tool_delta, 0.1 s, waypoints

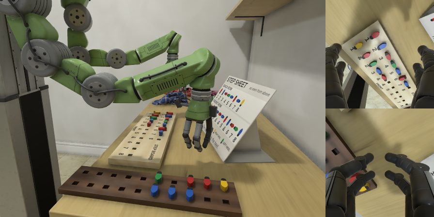R 115 285 602, -1 100 1, 60 0 80, 18, tips 19 -17 146, 18 17 146, -18 17 146, -18 -17 146. L 54 191 1115, 0 100 0, 74 -1 -68, 126, tips 18 74 147, 18 -74 147, -18 -74 147, -18 74 147. Base. Camera 379, 0 27 96, 100 -1 0

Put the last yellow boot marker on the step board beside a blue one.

R450475503500499547499t500500500i500500500m500499500r500500500 L500500500501500501500 B500500500
